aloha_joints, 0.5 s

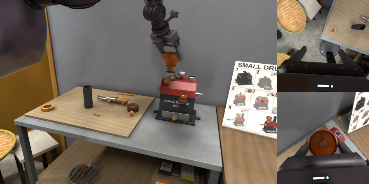R joints 113 72 -114 105 -78 -28 -15, 532 -461 289, 40 -41 -82, -71 -70 0, 89. L joints 138 40 -130 109 -73 31 152, 462 211 352, 0 0 -100, 0 -100 0, 110. Torso joints 834. Base. Camera -313 -365 439, 93 5 -36, 6 -100 2
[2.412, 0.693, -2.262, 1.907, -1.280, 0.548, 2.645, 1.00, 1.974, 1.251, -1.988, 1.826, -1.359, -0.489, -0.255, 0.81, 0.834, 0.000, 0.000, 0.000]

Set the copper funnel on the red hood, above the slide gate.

[2.412, 0.694, -2.262, 1.908, -1.280, 0.548, 2.645, 1.00, 1.964, 1.246, -1.989, 1.814, -1.337, -0.487, -0.279, 0.72, 0.835, 0.000, 0.000, 0.000]
